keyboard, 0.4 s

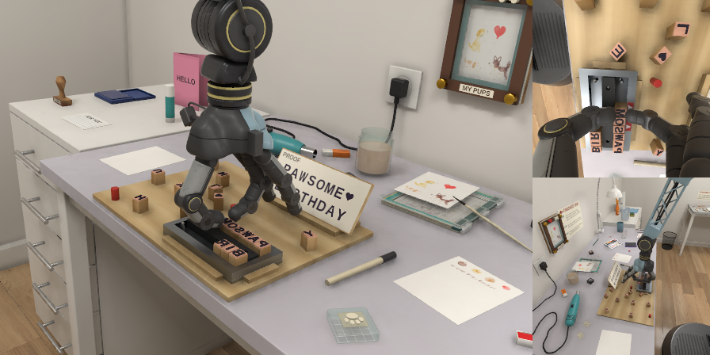R -39 360 703, 0 100 0, 75 0 66, 12, tips 0 -20 158, 30 110 168, 0 16 160, -30 110 167. Base. Camera 399, 2 38 92, 100 -5 0

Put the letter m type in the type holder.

> z5 thumb 0 -4 1 middle 0 6 1
